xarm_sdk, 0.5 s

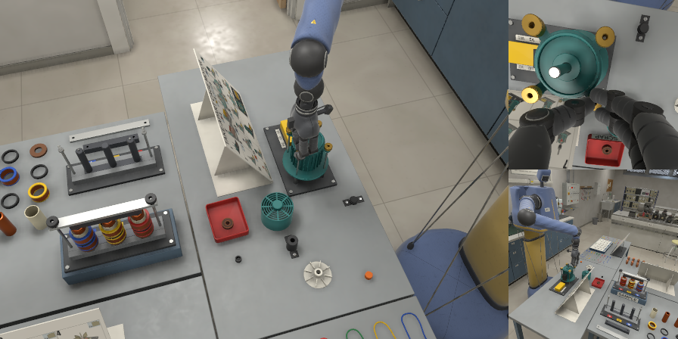R 673 -300 200, 0 0 -100, -9 100 0, 0, tips 0 -9 176, 15 5 176, -15 13 179. Base. Camera 1033 484 1357, -15 -54 -83, -96 27 0
arm.set_servo_cartesian([673.5, -300.3, 199.9, -179.9, 0.0, -174.8])
arm.set_gripper_position(0)
arm.move_thumb(0.0, -9.1, 175.6)
arm.move_index(15.2, 4.7, 176.1)
arm.move_middle(-15.2, 13.1, 179.4)
base.move(0.0, 0.0, 0.0)

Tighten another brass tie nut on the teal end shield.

arm.set_servo_cartesian([675.7, -298.9, 199.5, -179.7, -0.1, -232.2])
arm.set_gripper_position(3)
arm.move_thumb(0.0, 1.0, 171.2)
arm.move_index(15.2, 0.4, 173.8)
arm.move_middle(-15.2, 0.2, 174.2)
base.move(0.1, 0.0, 0.0)
